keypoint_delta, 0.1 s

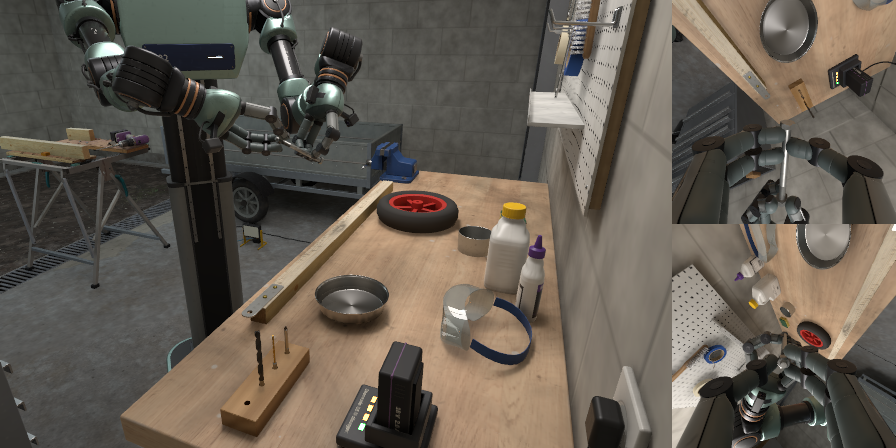R -107 159 784, 77 48 42, -63 64 43, 5, tips 0 -15 145, 12 8 147, -12 7 146. L -48 204 815, -25 81 -53, 60 -30 -74, 0, tips 0 11 129, 12 -7 130, -12 -7 130. Camera 1390, 0 38 92, 100 0 0

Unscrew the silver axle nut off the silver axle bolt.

R500500500495500510505502489t500509497i500493497m500495498 L500500500503499497498501504t500486490i500512491m500513491
